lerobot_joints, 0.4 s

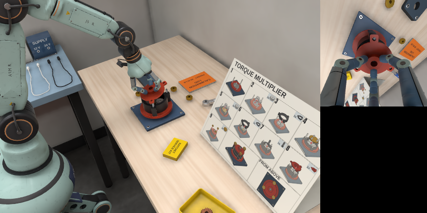R joints -1 3 118 -1 35 1, 436 7 128, 25 0 -97, 97 2 25, 31, tips 0 -24 146, 21 12 147, -20 12 146. Torso joints 228. Base. Camera 122 -908 791, 27 74 -62, 89 -44 -14
{"j1.pos": -1.2, "j2.pos": 3.1, "j3.pos": 117.6, "j4.pos": -1.2, "j5.pos": 34.9, "j6.pos": 0.8, "grip.pos": 22, "thumb_x.pos": 0.0, "thumb_y.pos": -23.7, "thumb_z.pos": 145.9, "index_x.pos": 21.0, "index_y.pos": 11.9, "index_z.pos": 146.5, "middle_x.pos": -19.9, "middle_y.pos": 11.8, "middle_z.pos": 145.7, "t1.pos": 227.7, "forward.pos": 0.0, "left.pos": 0.0, "turn_left.pos": 0.0}

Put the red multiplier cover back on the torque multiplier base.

{"j1.pos": -1.3, "j2.pos": 3.6, "j3.pos": 116.8, "j4.pos": -1.3, "j5.pos": 35.2, "j6.pos": 0.9, "grip.pos": 12, "thumb_x.pos": 0.0, "thumb_y.pos": 1.8, "thumb_z.pos": 132.2, "index_x.pos": -12.2, "index_y.pos": -8.0, "index_z.pos": 123.6, "middle_x.pos": 11.6, "middle_y.pos": -4.5, "middle_z.pos": 124.8, "t1.pos": 227.8, "forward.pos": 0.0, "left.pos": 0.0, "turn_left.pos": 0.0}
